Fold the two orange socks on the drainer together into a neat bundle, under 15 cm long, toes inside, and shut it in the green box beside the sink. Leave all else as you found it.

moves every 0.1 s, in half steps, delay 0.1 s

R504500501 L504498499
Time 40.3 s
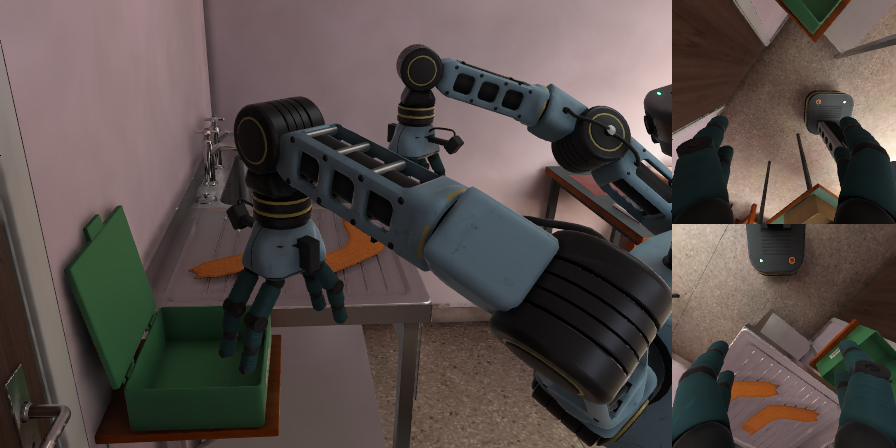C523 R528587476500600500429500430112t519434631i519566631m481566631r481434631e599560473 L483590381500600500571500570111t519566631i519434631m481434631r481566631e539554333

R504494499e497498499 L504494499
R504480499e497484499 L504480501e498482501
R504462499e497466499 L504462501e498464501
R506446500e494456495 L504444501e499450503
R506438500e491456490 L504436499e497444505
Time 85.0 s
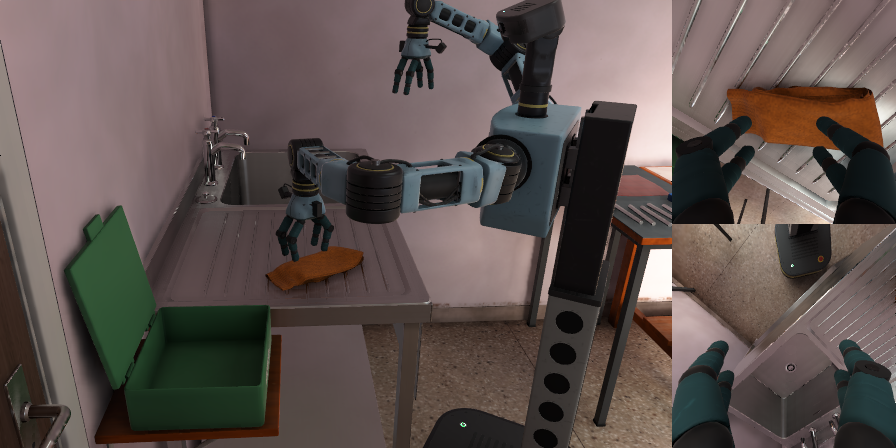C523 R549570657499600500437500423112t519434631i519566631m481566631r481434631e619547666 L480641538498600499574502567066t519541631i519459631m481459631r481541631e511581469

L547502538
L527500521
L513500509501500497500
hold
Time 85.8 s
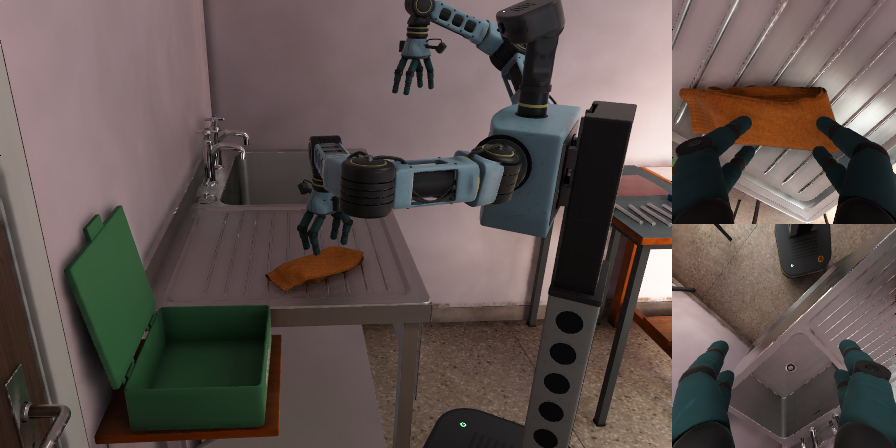C523 R549570657499600500437500423112t519434631i519566631m481566631r481434631e619547666 L489642547500600500574500567066t519541631i519459631m481459631r481541631e509581473

L465518467
L457528461
L462538464501498502500
L473542473
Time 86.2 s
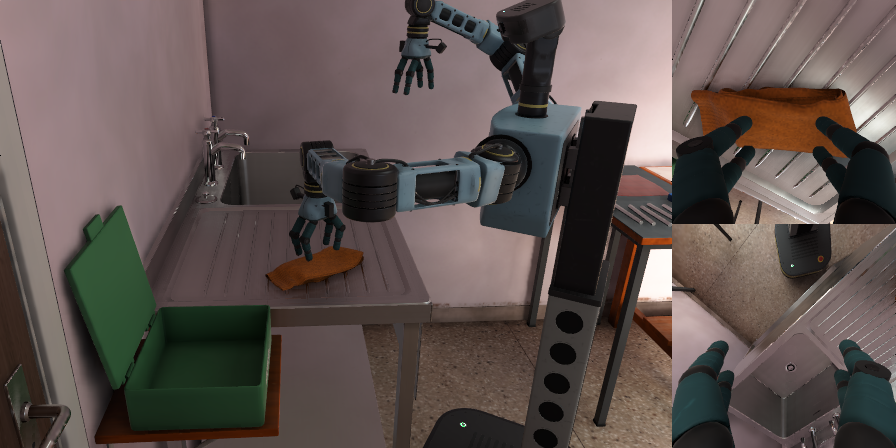C523 R549570657499600500437500423112t519434631i519566631m481566631r481434631e619547666 L484644542501600500574499567065t519540631i519459631m481459631r481541631e510582470

L487540485
L496534493
L501524497
L502516499
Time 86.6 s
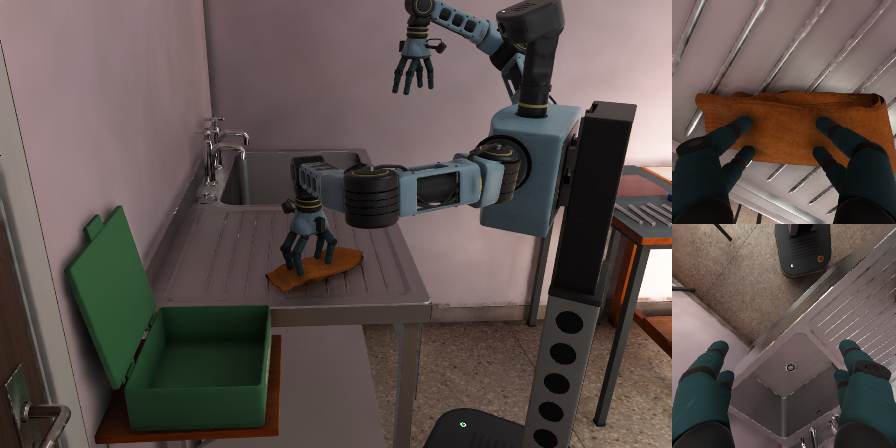C523 R549570656499600500437500423112t519434631i519566631m481566631r481434631e619547666 L480652539500600501574500568065t519540631i519459631m481459631r481541631e511585469

L502508499500500500500
hold
Lr500499500
hold
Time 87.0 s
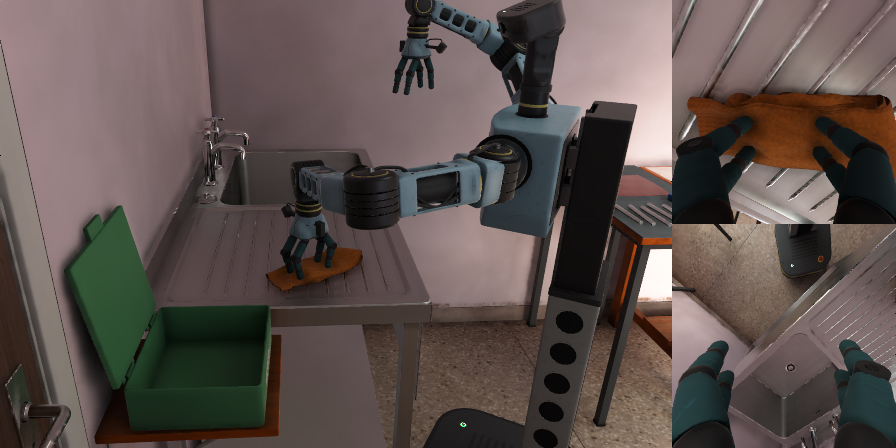C523 R549570657499600500437499423112t519434631i519566631m481566631r481434631e619547666 L480653539500600501574499568064t519540631i519459631m481459631r481541631e511585469

hold
Lt500495500i500505500m500505500r500495500
hold
L501504497t500495500i500505500r500495500
Lt500495500i500505500m500505500r500495500
Lt500495500i500505500m500505500r500495500
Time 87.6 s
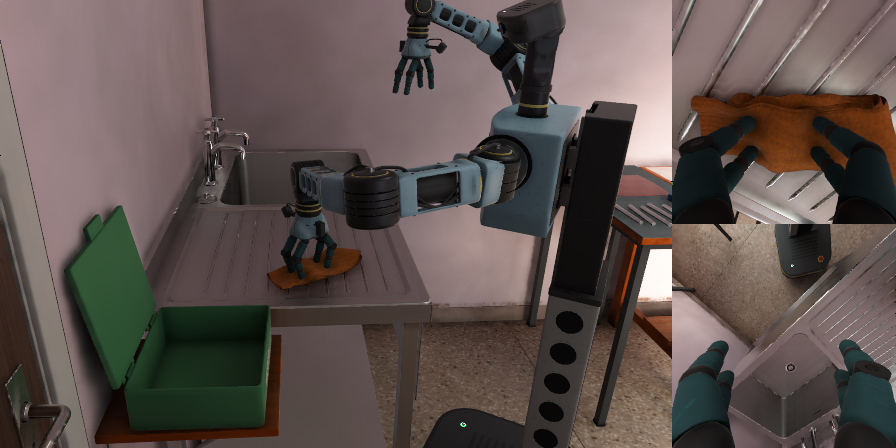C523 R549570657499600500437499423112t519434631i519566631m481566631r481434631e619547666 L480653539500600501574499568057t519537631i519463631m481463631r481538631e511585469

Lt500495500i500505500m500505500r500495500
Lt500495500i500505500m500505500r500495500
Lt500495500i500505500m500505500r500495500
Lt500495500i500505500m500505500r500495500
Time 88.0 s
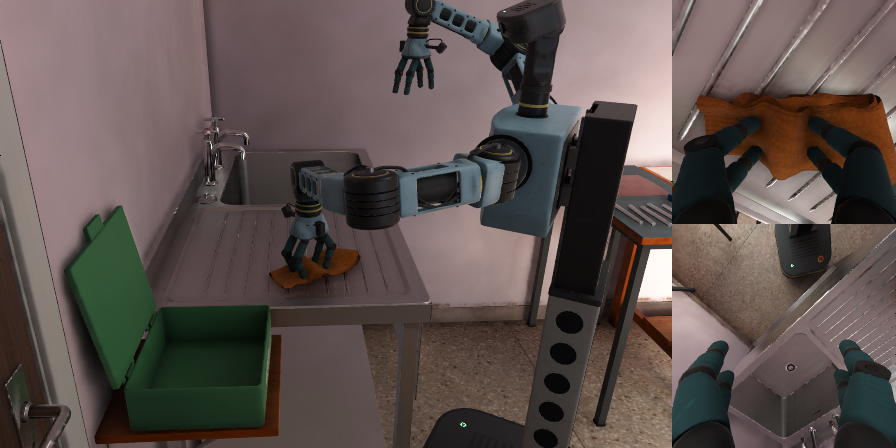C523 R549570657499600500437499423112t519434631i519566631m481566631r481434631e618547666 L480653539500600501574499568046t519532631i519469631m481469631r481533631e511585469

Lt500495500i500505500m500505499r500500501
Lt500495500i500505500m500505499
Li500505500m500505500r500502500
Lt500498500i500505500m500504500
L501502497t500501500i500505500m500504500
Li500505500m500505500
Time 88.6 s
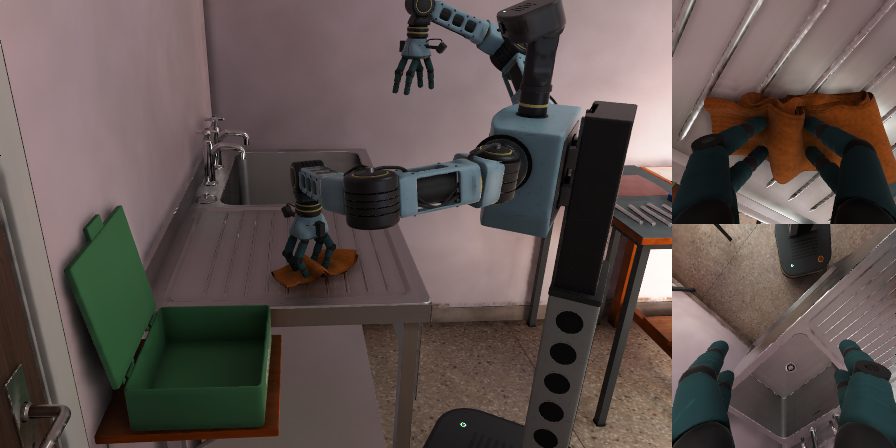C523 R549570657499600500437500423112t519434631i519566631m481566631r481434631e618547666 L480653539500600501574499568036t519527631i519475631m481475631r481532631e511585469

L501504497i500505500
L502504499i500505500m500505500
Li500505500m500505500
Li500505500m500505500
Li500505500m500505500
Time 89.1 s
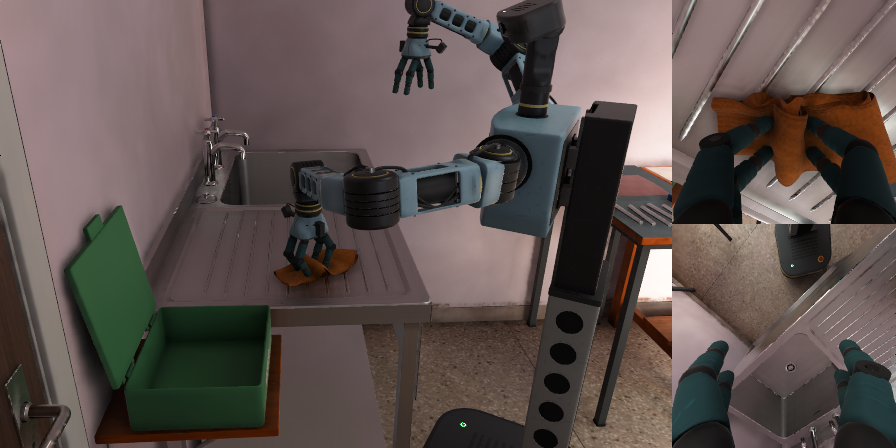C523 R549570657499600500437500423112t519434631i519566631m481566631r481434631e618547666 L480653539500600501574499568031t519529631i519481631m481481631r481533631e511585469

Li500505500m500505500
Li500505500m500505500
Li500505500m500505500
Li500505500m500505500
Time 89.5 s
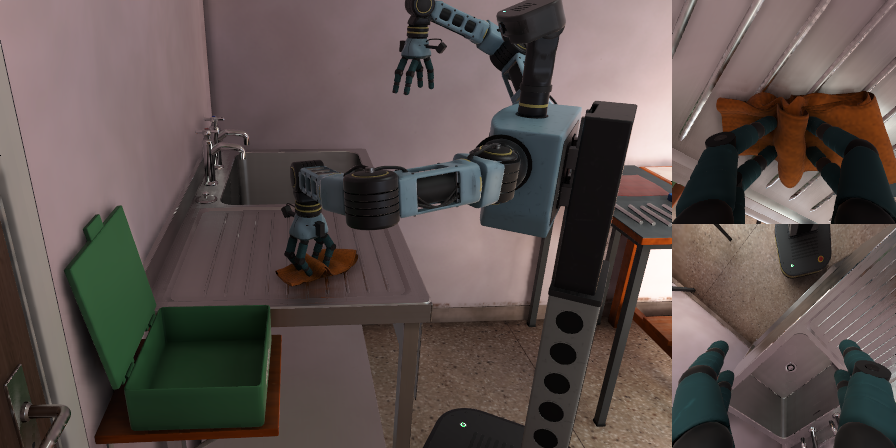C523 R549570657499600500437500423112t519434631i519566631m481566631r481434631e618547666 L480653539500600501574499568027t519529631i519485631m481486631r481533631e511585469

Li500506500m500505500
Li500506500m500505500
Li500506500m500506500
Li500507499
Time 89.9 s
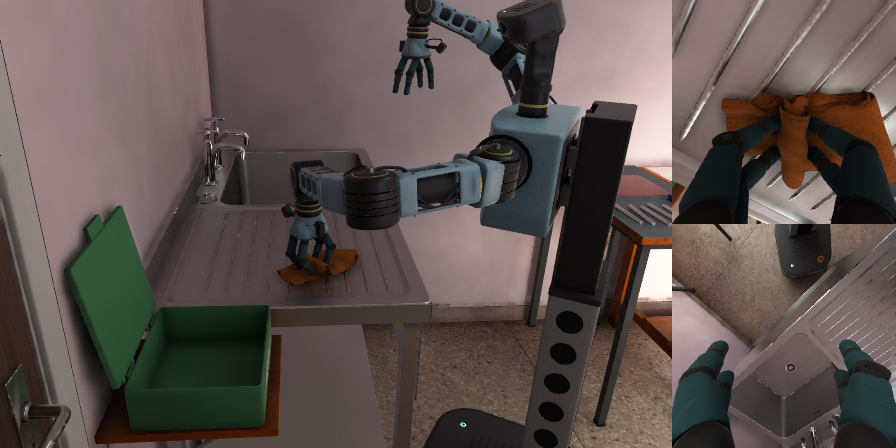C523 R549570657499600500437500423112t519434631i519566631m481566631r481434631e618547666 L480653539500600501574499568022t519529631i519490632m481491631r481533631e511585469

Li500507499m500506499
Li500507499m500506499
Li500507499m500506499
L502504499t500495500i500508496m500507497r500493500
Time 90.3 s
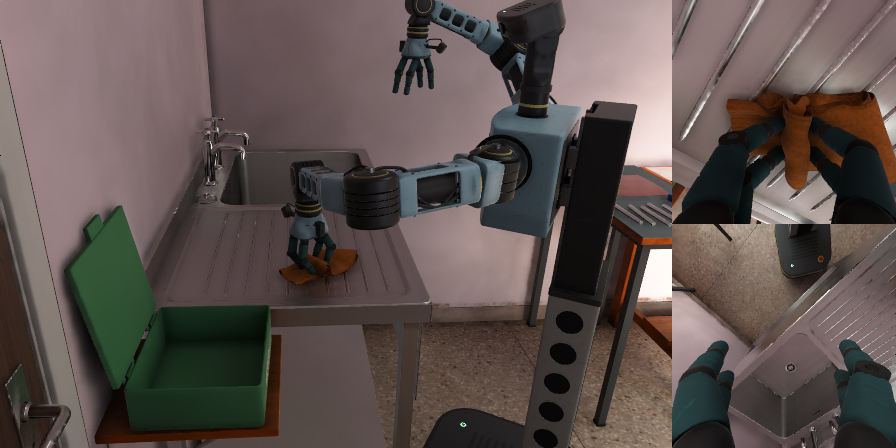C523 R549570657499600500437500423112t519434631i519566631m481566631r481434631e618547666 L480653539500600501574499568018t519529631i519494632m481496631r481533631e511585469

Lt500486497i500520488m500518489r500478496
Lt500477493i500530479m500528480r500465489
Lt500476491i500531477m500528478r500465486
L499504498t500477492m500527480r500468487
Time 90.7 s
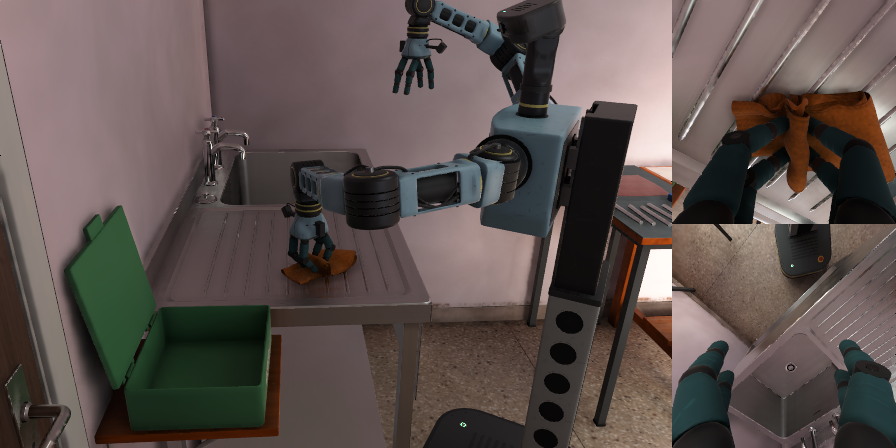C523 R549570657499600500437499423112t519434631i519566631m481566631r481434631e618547666 L480653539500600501574499568009t519524630i519499630m481502628r481526630e511585469

L499504496i500530478
hold
L499504496
L499504496m500527479
L498504494
hold
L499504496
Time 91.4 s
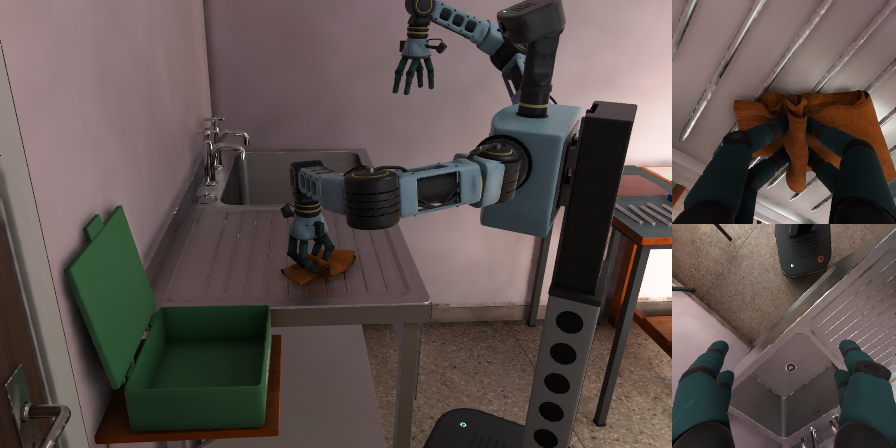C523 R549570657499600500437499423112t519434631i519566631m481566631r481434631e618547666 L479653538500600501574499568008t519524630i519499630m481502629r481526630e511585469

L499504496
L499504496
L499506496
L499504496
L498504494
hold
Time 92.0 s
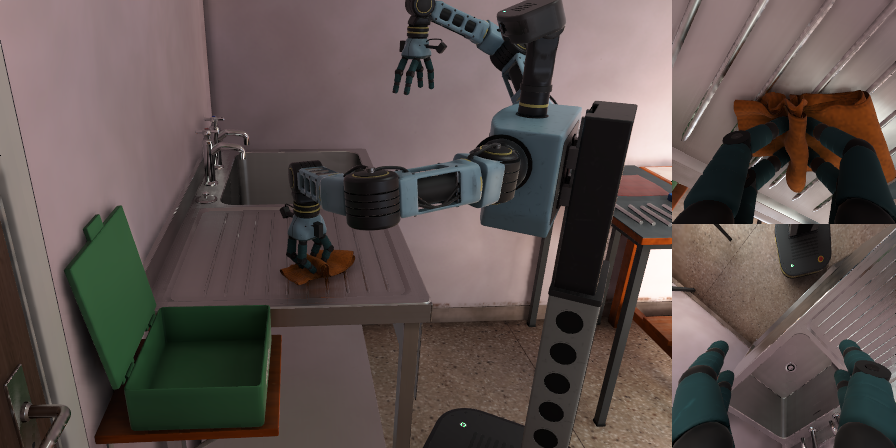C523 R549570657499600500437499423112t519434631i519566631m481566631r481434631e618547666 L479653538500600501574499568008t519524630i519499630m481502629r481526630e511585469

L498506494
L499504496
hold
hold
hold
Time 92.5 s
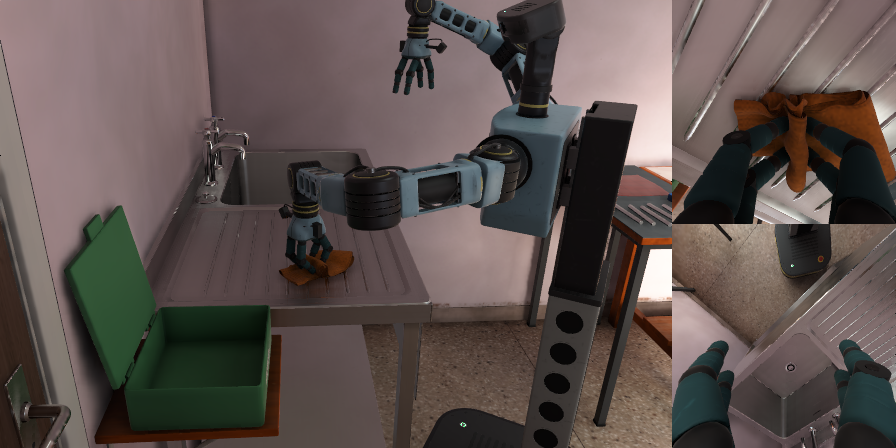C523 R549570657499600500437499423112t519434631i519566631m481566631r481434631e618547666 L478653537500600501574499568008t519524630i519499630m481502629r481526630e511585469

L501506497
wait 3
L499476498
L499448498
L502418499
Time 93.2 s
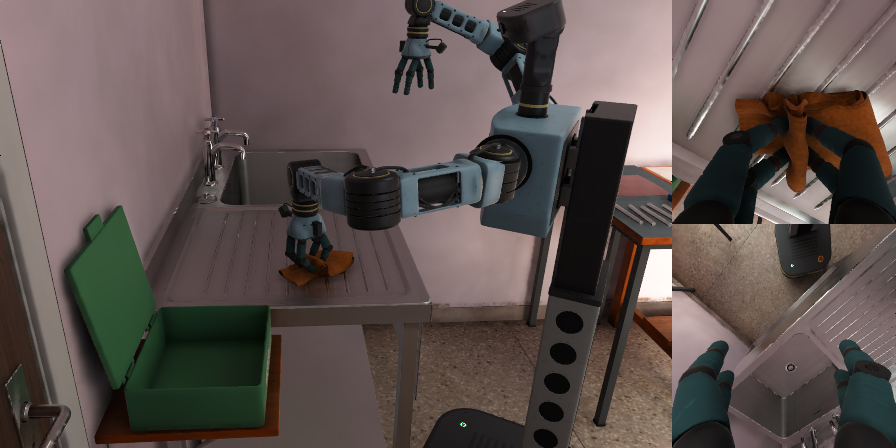C523 R549570657499600500437500423112t519434631i519566631m481566631r481434631e618547666 L478652537500600501574499568008t519524630i519499630m481502629r481526630e511585469

L502400499i500530477
L501390496498498501500
L496390489496494501500
L484400469492486502500
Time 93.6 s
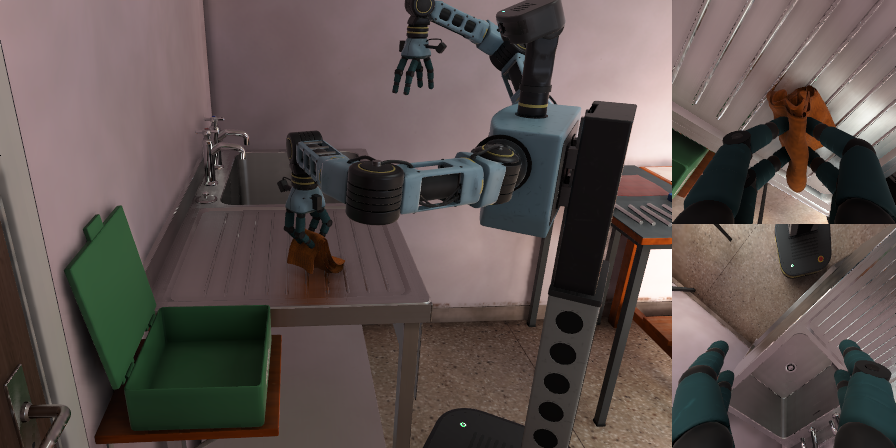C523 R549570656499600500437500423112t519434631i519566631m481566631r481434631e619547666 L478635537499600500573500568008t519524630i519499630m481502629r481526630e512581468

L471414448489478504500
L461438426485468505500
L455460414483462505500
L451478408481458506500e509490489
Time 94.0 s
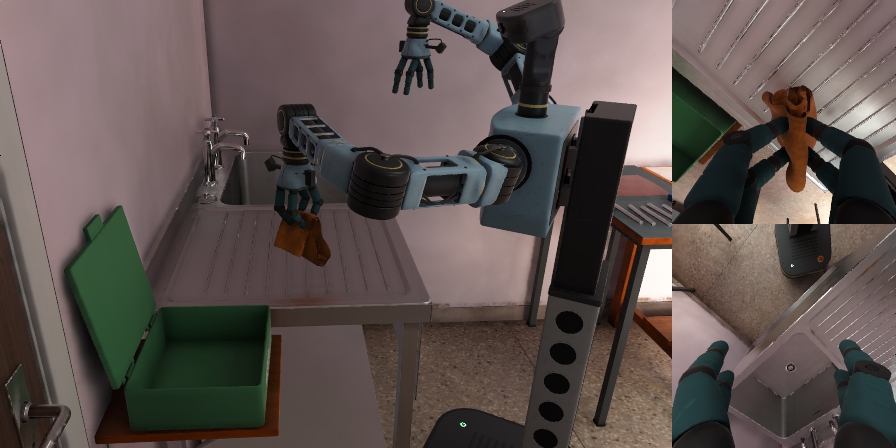C523 R549570657499600500437500423112t519434631i519566631m481566631r481434631e619547666 L473621527498600494563506577008t518524630i519499630m481502629r481525630e513578466

L448486407480458508500
L448490407480458508500r500469487
L450492407480456508500
L450492407480456508500
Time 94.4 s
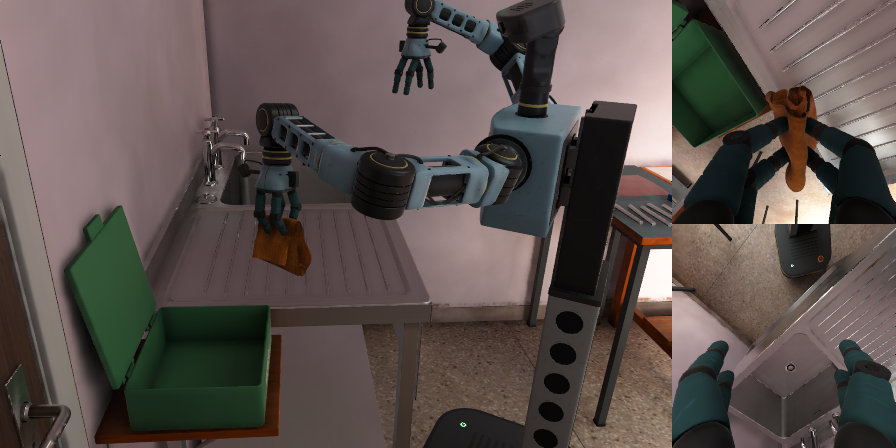C523 R549570656499600500437500423112t519434631i519566631m481566631r481434631e619547666 L463618511497598483541517589008t518524630i519499630m481502629r481525630e515577464

L450492407478456509500
L450490405478458509500r500469487
L447492403478458509500
L450498398476460510500m500528479
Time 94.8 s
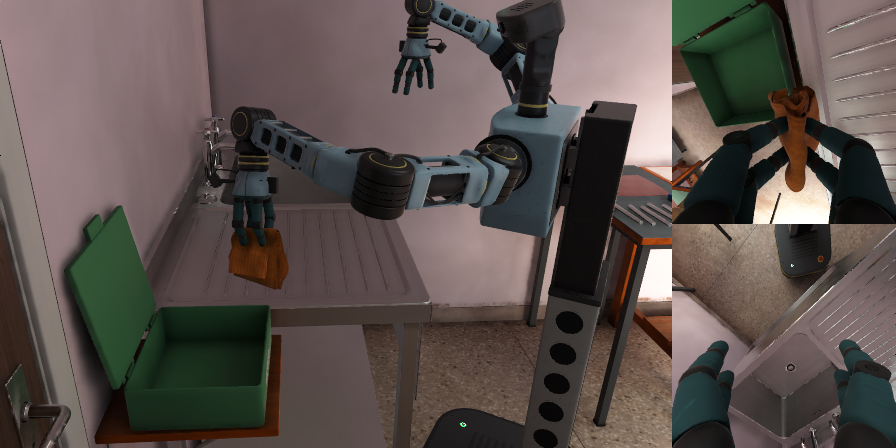C523 R549570656499600500437500423112t519434631i519566631m481566631r481434631e619547666 L454617494499596470517529594008t518524630i519499630m481502629r481525630e515577464

L452506393473466508500
L458516390471474507500i500531477
L463526388470484505500m500528478
L471540394468492504500r500469487
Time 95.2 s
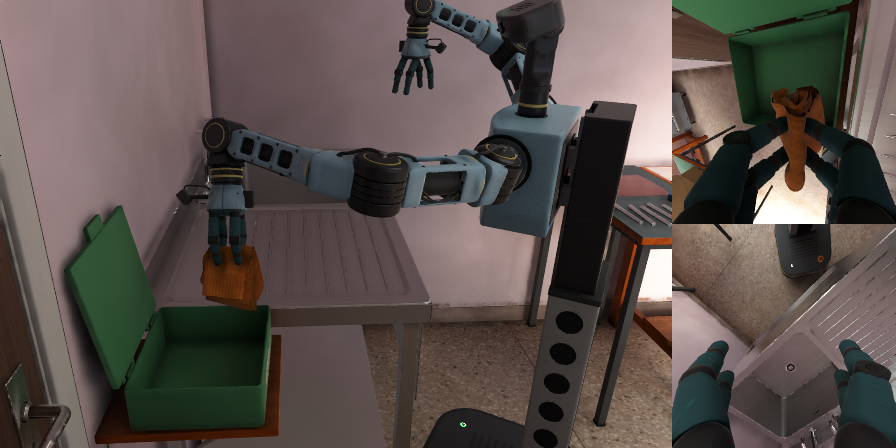C523 R549570656499600500437500423112t519434631i519566631m481566631r481434631e619547666 L445619475503590457497543590008t518524630i519499630m481502629r481525630e513577467

L480550400467498502500t501478492e497514503
L488560414465500500500e494514506
L492566427465500500500m500529478
L496572440465500500500t500478492
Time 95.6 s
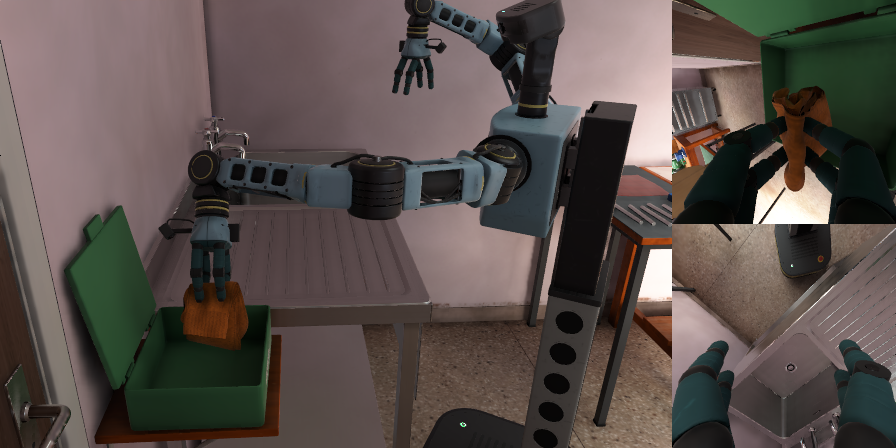C523 R549570656499600500437500423112t519434631i519566631m481566631r481434631e619547666 L441628458504580441496560580008t518523630i519499631m481501630r481524630e512580467

L499576450466500500500i500532476m500529477
L500576466471500501500
L502574485477500501500
L503570503i500533475r500469487
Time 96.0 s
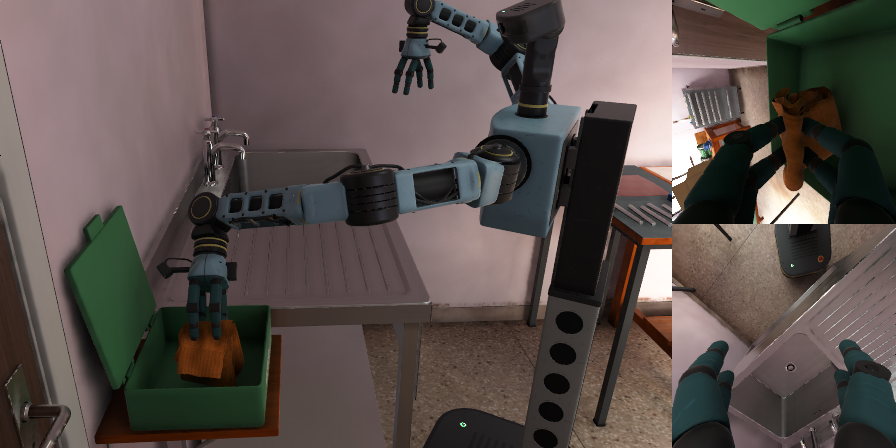C523 R549570656499600500437500423112t519434631i519566631m481566631r481434631e619547666 L441641450505568427496574568008t518522629i519498631m481501630r481524630e510584470

L503566518m500530476
L503558529503502501500
L500552535507502502500
L500546540511500503500
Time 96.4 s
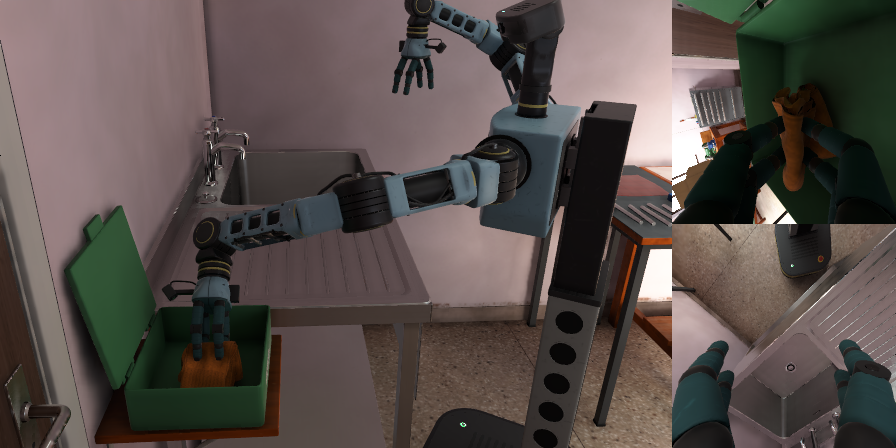C523 R549570656499600500437500423112t519434631i519566631m481566631r481434631e619547666 L441653453505565424497576565008t518522629i519498631m481501630r481523630e508590475

L500542542513500502500
L500536540513500502500
L500532535513500500500
L503520522
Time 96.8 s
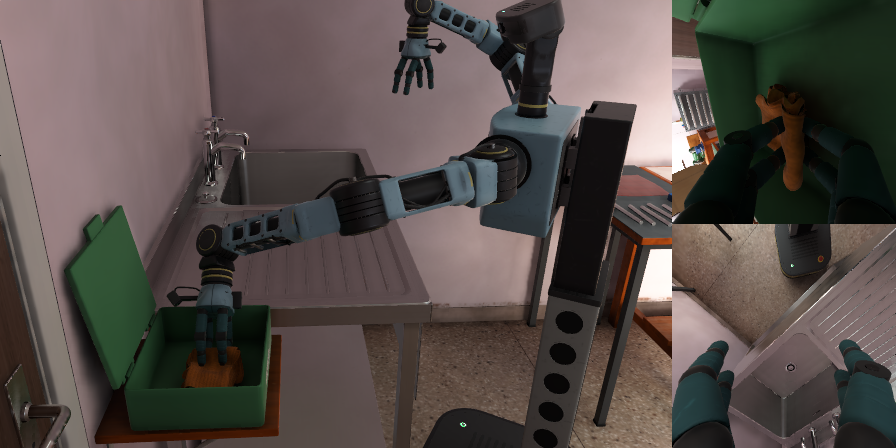C523 R549570656499600500437500423112t519434631i519566631m481566631r481434631e619547666 L440660460504571429496571571008t518522629i519498631m481501630r481524630e507593479

hold
L503502503
hold
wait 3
L502494499i500532475m500530477r500470487
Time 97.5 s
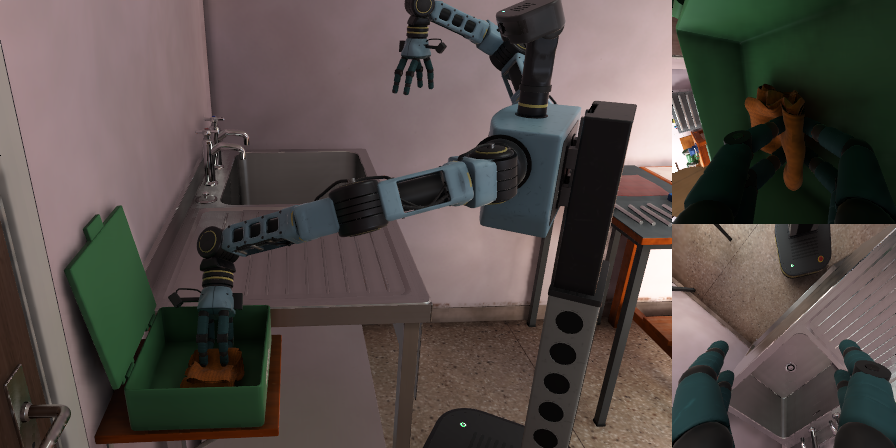C523 R549570656499600500437500423112t519434631i519566631m481566631r481434631e619547666 L440663462504572431496569572008t518522629i519498631m481501630r481524630e506594480

L502492499t501489497i500517488m500515490r500481494
L502490499t501508502i500484501m500481502r500503501
L504490499t501522501i500460500m500456501r500520501
L504488499501500502500t500525501i500459500m500456500r500524501
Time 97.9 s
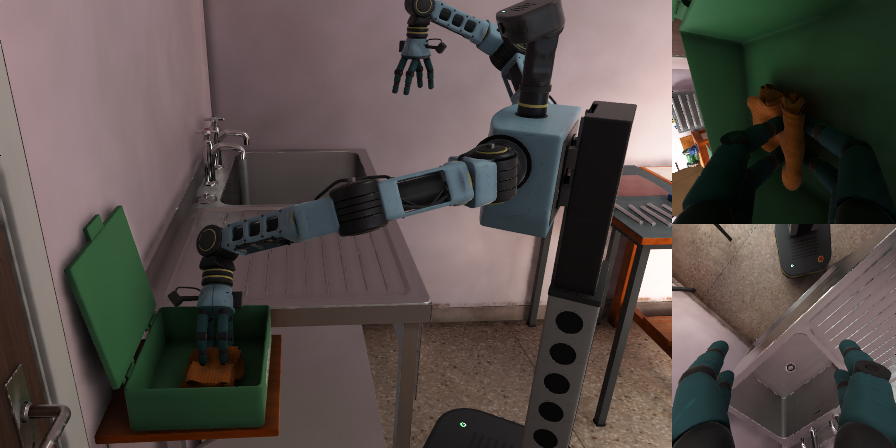C523 R549570656499600500437500423112t519434631i519566631m481566631r481434631e619547666 L440662462504573431496569572017t519526630i519492632m481494631r481524630e506593480

L504488499t500520499i500462497m500461497r500523500
L503488501t500507500i500482498m500482498r500511500
L503490501t500503500i500493499m500494499r500503500
L503490501
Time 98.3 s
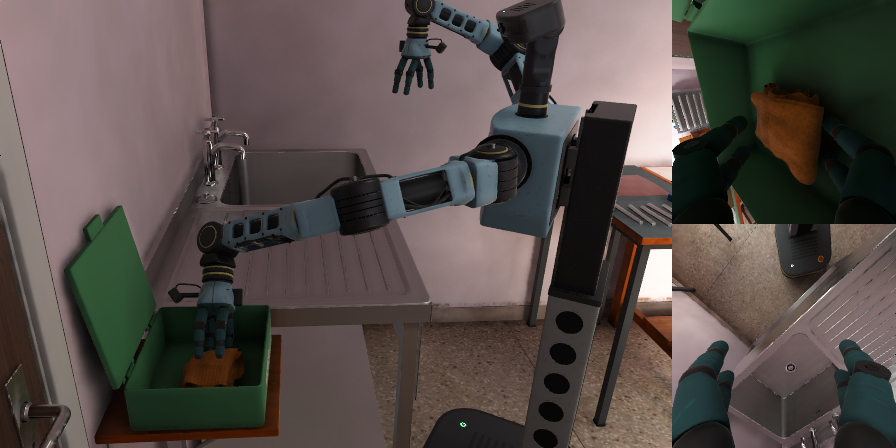C523 R549570656499600500437500423112t519434631i519566631m481566631r481434631e619547666 L440660462504573432496569573078t519547631i519453631m481453631r481547631e507592479

L503486501t500499500i500501500
L504470505
L504450511
L503436516501500502500
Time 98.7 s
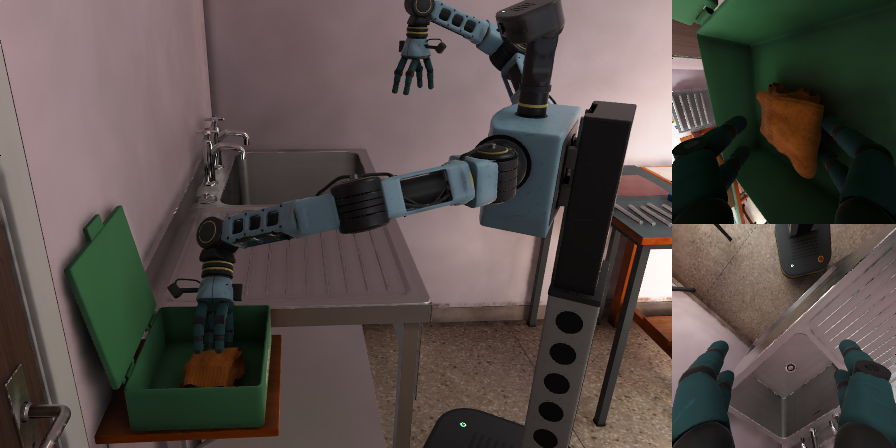C523 R549570656500600500437500423112t519434631i519566631m481566631r481434631e619547666 L440657462504573431496569573076t519547631i519454631m481453631r481547631e507591478

L503430516504502505500m500501500
L504430513510504514500
L507432508515506521500
L508436504519508528500
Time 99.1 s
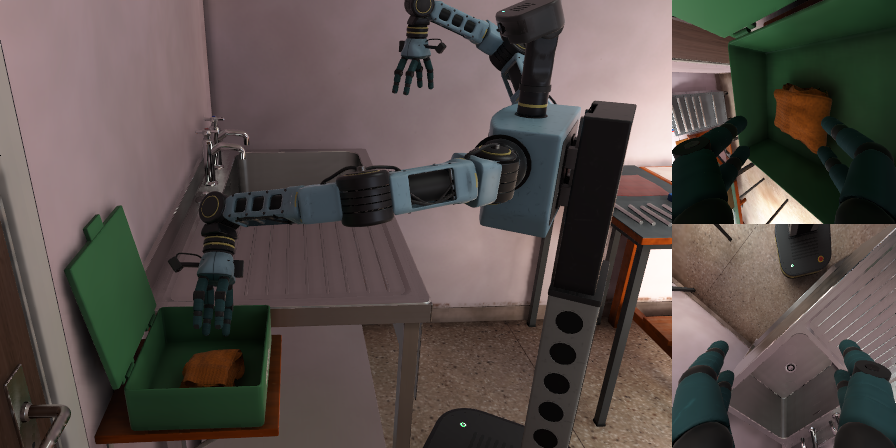C523 R549570657500600500437500423112t519434631i519566631m481566631r481434631e619547666 L440645465498575434494565575076t519546631i519454631m481454631r481547631e509586473

L509438501522510531500
L507440502525512532500
L505440503525512532500
L500440500525512532500
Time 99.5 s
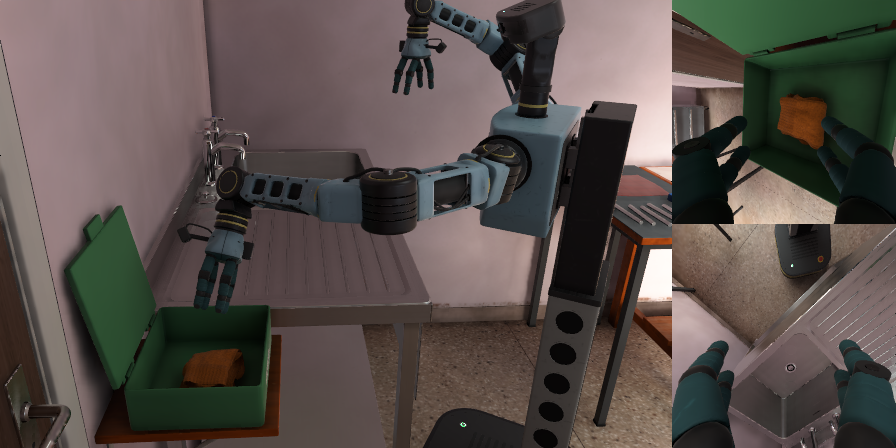C523 R549570656500600500437500423112t519434631i519566631m481566631r481434631e619547666 L440634466479581446488553584076t519546631i519454631m481454631r481547631e517583460

L495436497525512532500
L487432493523512533500
L480428489523512533500
L466422483523512535500
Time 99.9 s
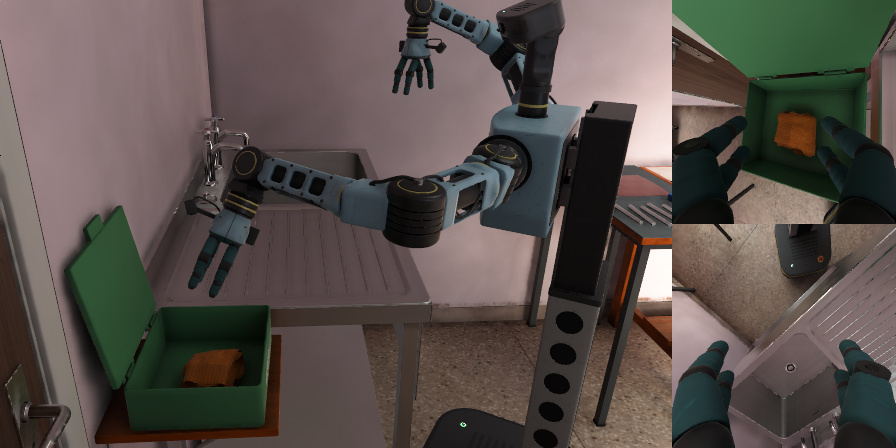C523 R549570656500600500437500423112t519434631i519566631m481566631r481434631e618547666 L438623466459582460485537592076t519546631i519454631m481454631r481547631e527583451

L454418481525512534500
L444416475525512534500
L438414475523514535500
L437414473523514535500
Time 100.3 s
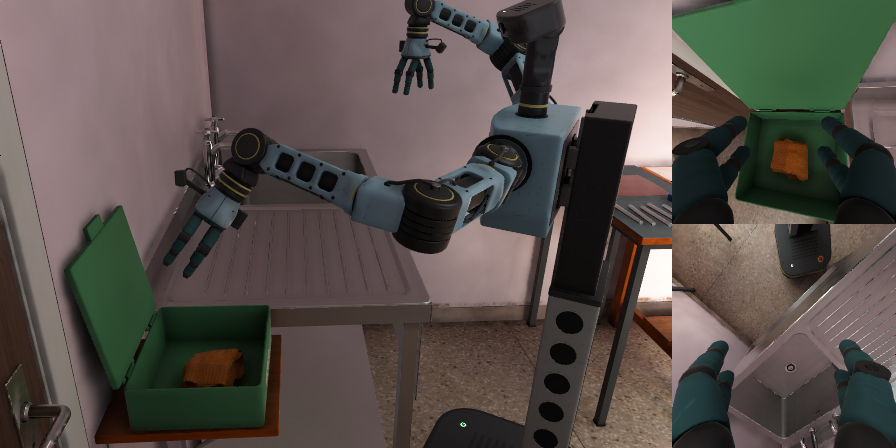C523 R549570656499600500437500423112t519434631i519566631m481566631r481434631e618547666 L429609463441577476487520597076t519546631i519454631m481454631r481547631e531584448

L437414473523512535500
L440422476520510531500
L444434480517508528500
L448458487512506519500
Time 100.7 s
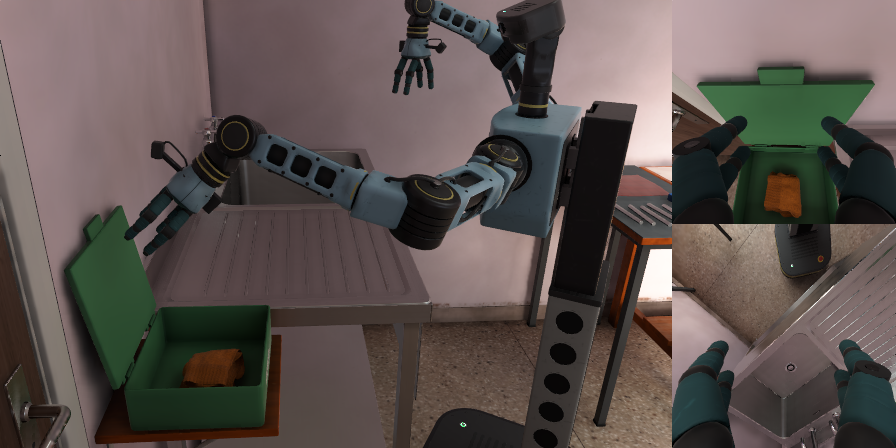C523 R549570656499600500437500423112t519434631i519566631m481566631r481434631e618547666 L417594459426567491491504600076t519546631i519454631m481454631r481547631e530582449

L451478492506504513500
L468492497
hold
hold
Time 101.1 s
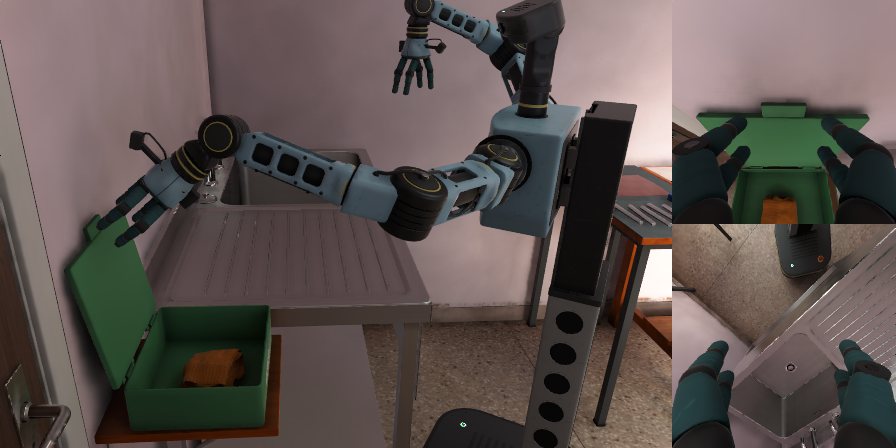C523 R549570656499600500437500423112t519434631i519566631m481566631r481434631e619547666 L409591457422562495494499600076t519546631i519454631m481454631r481547631e526580452

hold
hold
hold
hold
hold
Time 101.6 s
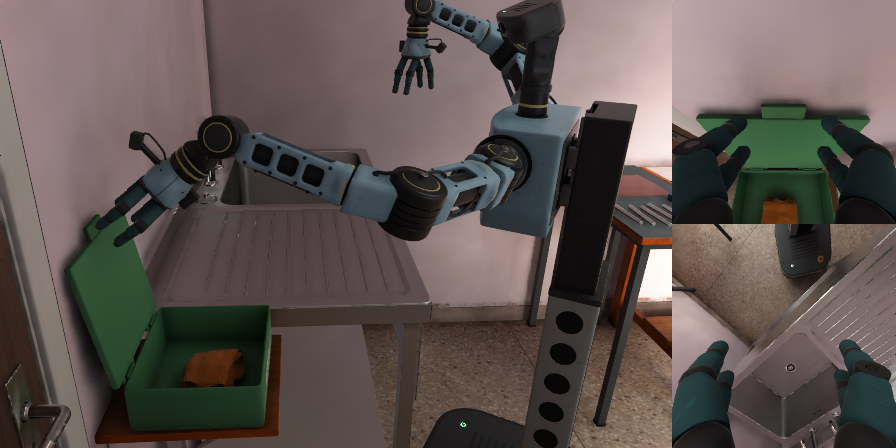C523 R549570656499600500437500423112t519434631i519566631m481566631r481434631e619547666 L409591457421561495494500600076t519546631i519454631m481454631r481547631e525580453

hold
L494506500
L483514499
L474520498499500498500e480488523
L470520499
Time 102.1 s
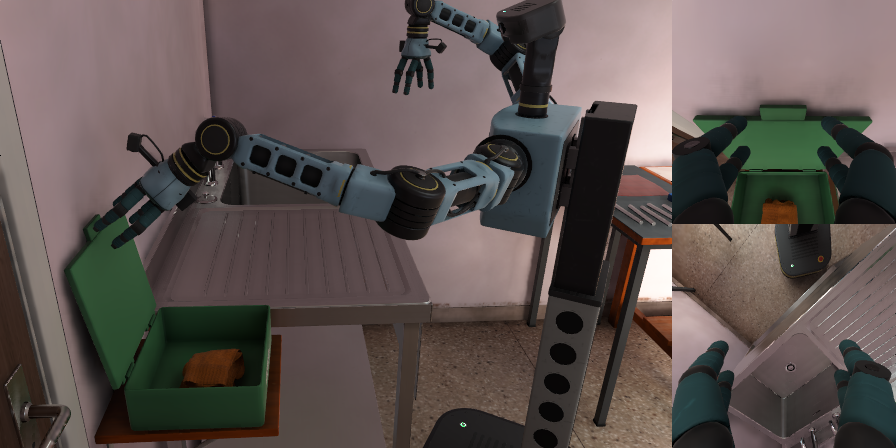C523 R549570656499600500437500423112t519434631i519566631m481566631r481434631e619547666 L408592457421562495494500600076t519546631i519454631m481454631r481547631e524580454

L474516498
L479514498500500500500
L489510497
hold
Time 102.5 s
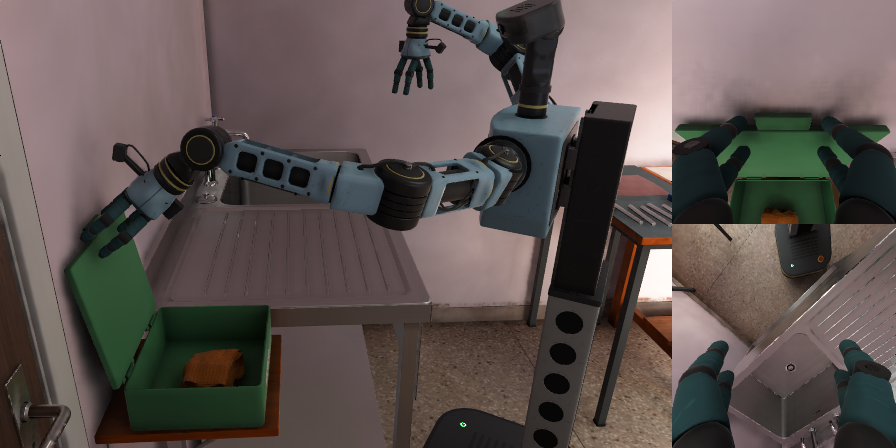C523 R549570656500600500437500423112t519434631i519566631m481566631r481434631e618547665 L402596456422562495494500600076t519546631i519454631m481454631r481547631e520578458

hold
L498500501
hold
Lt500494500i500507501m500507500r500495500
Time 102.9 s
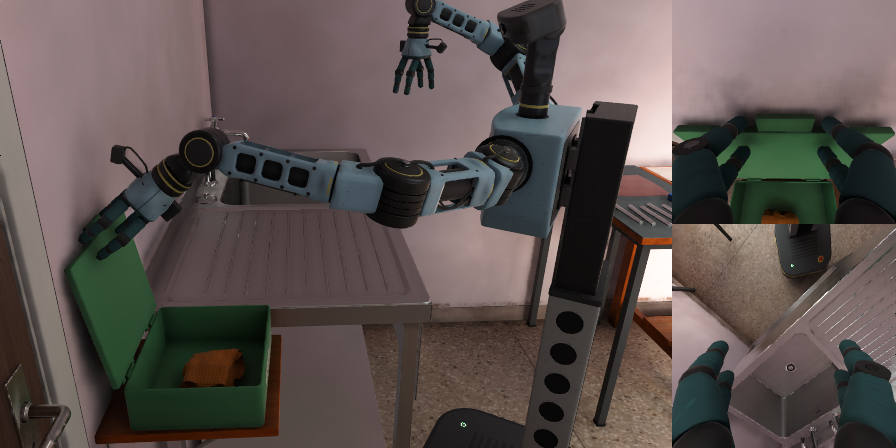C523 R549570656499600500437499423112t519434631i519566631m481566631r481434631e618547665 L402596456422562495493500600075t519546631i519455631m481454631r481547631e520578458

Lt500488500i500513500m500513500r500489499
Lt500488500r500489500
Lt500490500i500513500m500510500r500488500
Lt500501500m500505500r500495500
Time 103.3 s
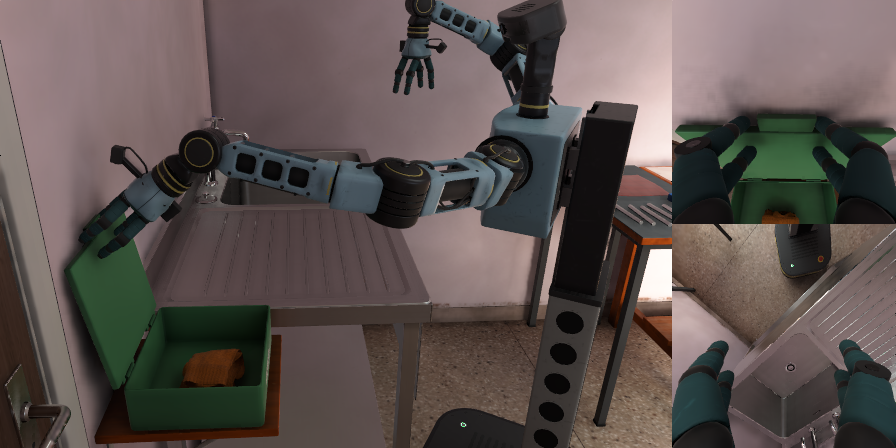C523 R549570656499600500437500423112t519434631i519566631m481566631r481434631e618547665 L402596456422562494493500600064t519538631i519458631m481463631r481539631e520578459

Li500505500m500503500r500495500
Li500505500m500502500
Li500505500
Li500506500
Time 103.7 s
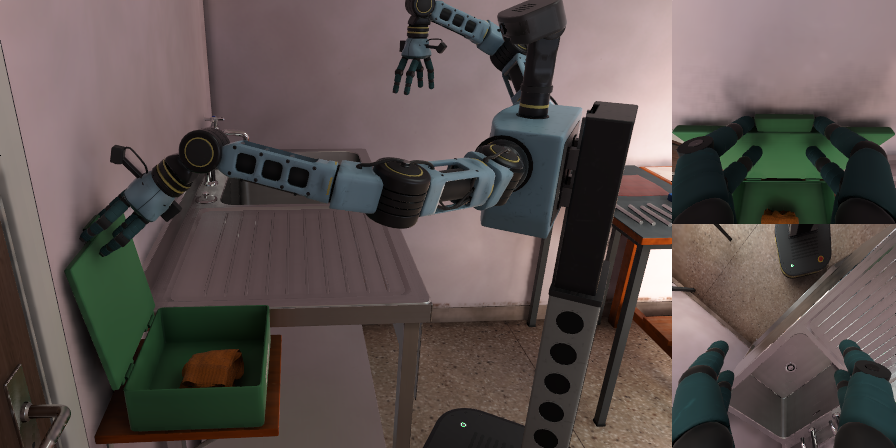C523 R549570656499600500437500423112t519434631i519566631m481566631r481434631e618547665 L402596456422562494493500600061t519539631i519461631m481468631r481532631e520578459

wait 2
Lt500499500i500502501m500501500r500498500
Lt500489499i500516499m500515497r500485497
Lt500480496i500530494m500528491r500471491
Lt500474494i500540488m500536486r500464486
Lt500481495i500533491m500521491r500479491
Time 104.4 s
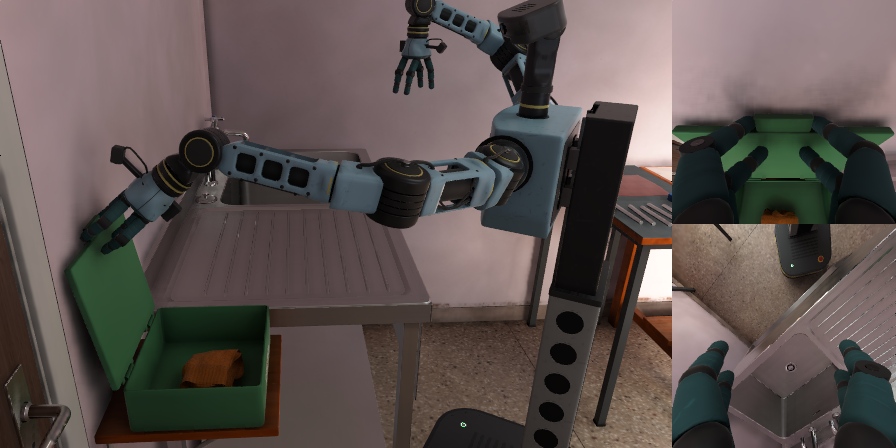C523 R549570656499600500437500423112t519434631i519566631m481566631r481434631e618547665 L402596456422562494493500600055t519535631i519463631m481479629r481520629e520578459

Lt500485498i500527495m500503500r500497500
Lt500492500i500516498m500490505r500510505
Lt500497500i500509500m500485506r500516506
Lt500497500i500508500m500485505r500515505
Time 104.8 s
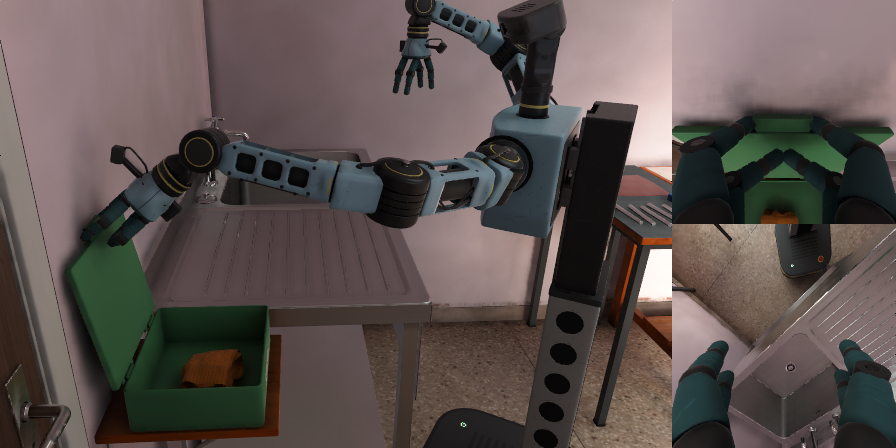C523 R549570656499600500437500423112t519434631i519566631m481566631r481434631e618547665 L402596456422562494492500600054t519534631i519464631m481492625r481507626e520578459

L503500503t500497500i500507500m500489503r500511503
L526498504499504498500i500506500r500506501
L558494505499506496500t500497500m500496501
L594494507500504494500t500497500i500509499m500499500r500501500
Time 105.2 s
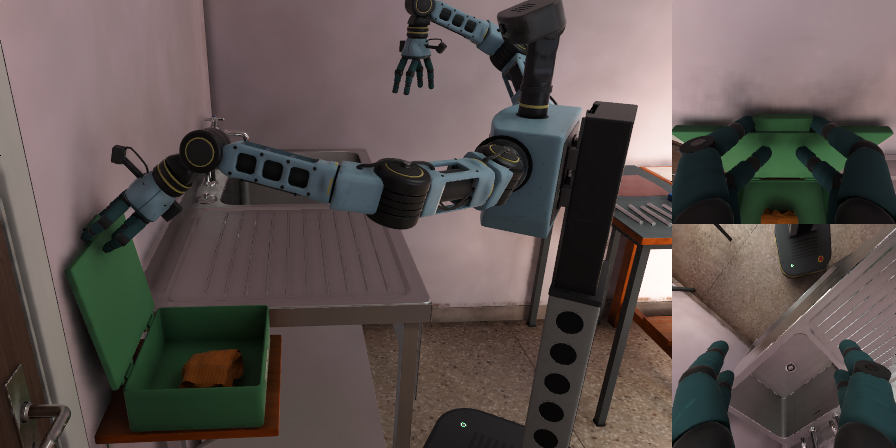C523 R549570656500600500437500423112t519434631i519566631m481566631r481434631e618547665 L403596456422562495493500600056t519535631i519462631m481478630r481522630e521578457

L619496507500504494500i500510499m500501500r500499500
L630506506501502491500t500495499i500511499m500503499r500497499
L630518506501502491500i500512499m500504499
L626530507501500491500i500511499
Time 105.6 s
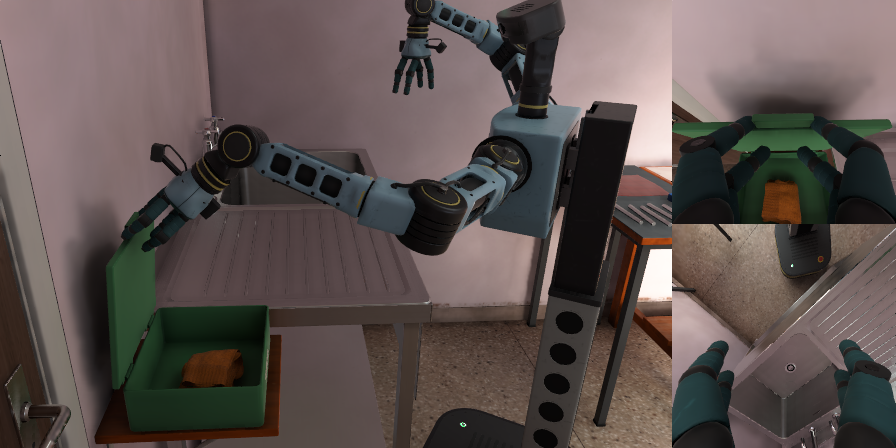C523 R549570656500600500437500423112t519434631i519566631m481566631r481434631e618547665 L421596457424564496495500600055t519535631i519463631m481477630r481522630e534585446

L621542507501500491500
L619554505501500489500r500499500
L614564505501502489500e592540480
L606574503501502489500e593544488
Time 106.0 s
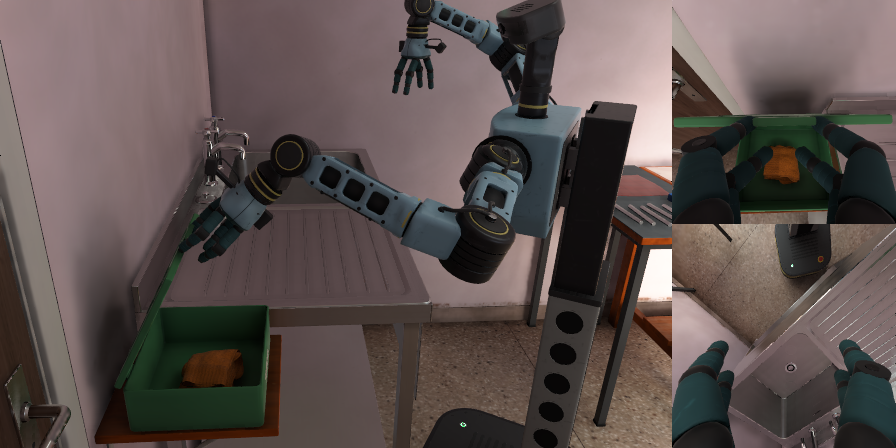C523 R549570656500600500437500423112t519434631i519566631m481566631r481434631e618547665 L442603458426568496495500600055t519536631i519465631m481480630r481520630e551592439

L599584503501500491500
L589594502501500491500
L582602502501500491500e583526504
L570608502503500491500e573522507
